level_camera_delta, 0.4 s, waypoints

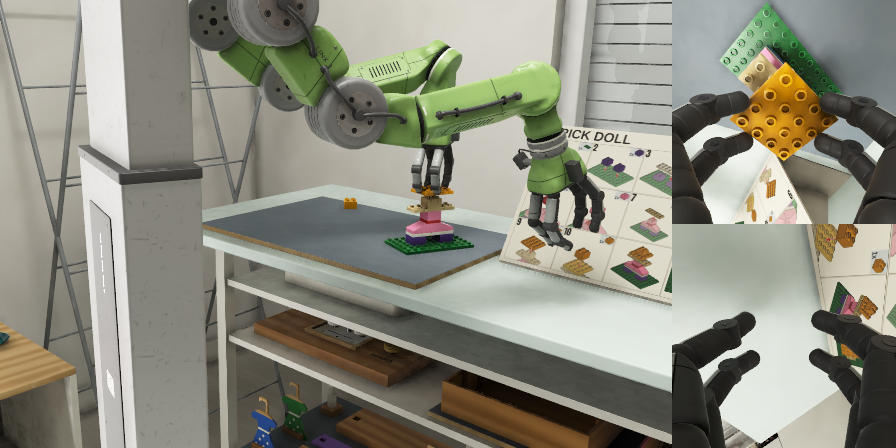R 396 294 1116, 38 92 14, 81 -40 43, 44, tips 18 -30 147, 18 30 146, -18 30 146, -18 -30 146. L 202 285 1403, 0 100 0, 37 0 93, 51, tips 19 34 137, 18 -34 135, -18 -33 135, -18 34 135. Base. Camera 416, 0 25 97, 100 -2 0

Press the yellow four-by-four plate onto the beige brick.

R500500500500500500501t500500500i500500500m500500500r500500500 L499506501504500503485t499493498i500510498m500508499r500489497 B500500500
